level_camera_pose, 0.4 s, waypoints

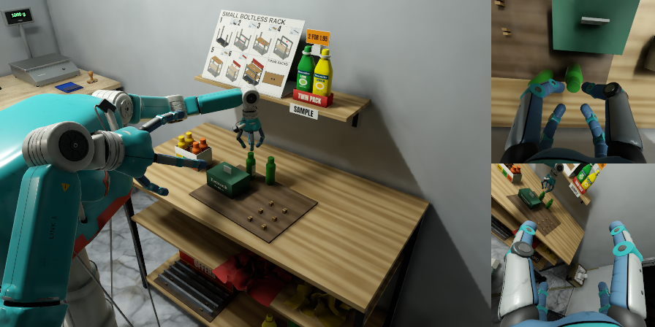R -140 345 595, 54 46 71, 81 -4 -58, 126, tips 0 -73 123, 72 0 123, 0 72 123, -72 0 123. L 14 735 1333, 2 100 -1, -99 2 -10, 38, tips 0 26 123, 26 0 123, 0 -26 123, -26 0 123. Base. Camera 905, -1 52 85, 100 1 0
R465586399554546571581496442126t500500500i500500500m500500500r500500500 L503684583502600499401502490038t500500500i500500500m500500500r500500500 B500500500

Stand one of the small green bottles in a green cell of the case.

L503695583502600499401502489038i501500500
